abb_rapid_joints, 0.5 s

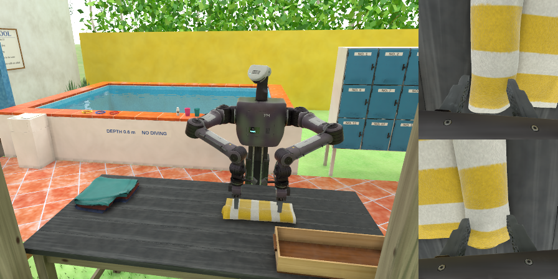R joints 89 28 -107 94 -74 0 66, 464 -109 84, -4 0 -100, 100 0 -4, 50. L joints 89 29 -107 95 -73 0 66, 463 111 84, -3 0 -100, -100 0 3, 52. Torso joints 764. Base. Camera 1750 -44 898, -93 -15 -34, -16 99 -1
T_ROB_R: MoveAbsJ [89.3,28.2,-107.1,94.2,-73.6,0.0,65.8], vmax, fine, tool0;
T_ROB_R: g_MoveTo 50.4;
T_ROB_L: MoveAbsJ [89.5,28.7,-107.3,95.0,-73.3,-0.4,65.9], vmax, fine, tool0;
T_ROB_L: g_MoveTo 52.1;
Set_torso [764.0];
Set_base [0.0,0.0,0.0];

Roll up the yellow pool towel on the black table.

T_ROB_R: MoveAbsJ [92.3,22.3,-112.9,83.7,-72.1,11.5,61.1], vmax, fine, tool0;
T_ROB_L: MoveAbsJ [92.4,22.7,-113.0,84.3,-72.0,11.1,61.3], vmax, fine, tool0;
Set_torso [765.0];
Set_base [0.1,0.0,0.0];
